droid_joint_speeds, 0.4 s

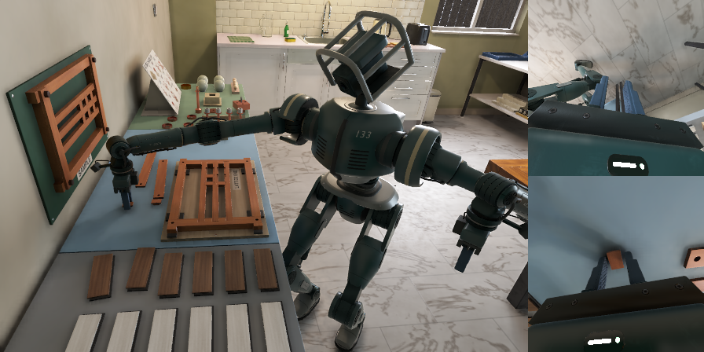R joints 76 45 -58 30 -114 91 23, 560 -545 16, 1 0 -100, -65 -76 -1, 32. L joints -39 74 63 131 95 -115 -64, 260 418 131, 0 0 -100, 100 -5 0, 28. Torso joints 253. Base. Camera 1062 399 712, -69 -51 -50, -62 79 5

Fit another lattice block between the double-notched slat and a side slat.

[0.00, 0.00, 0.00, 0.00, 0.00, 0.00, 0.00, 0.89, 0.00, 0.00, 0.00, 0.00, 0.00, 0.00, 0.00, 0.75, 0.000, 0.000, 0.000, 0.000]
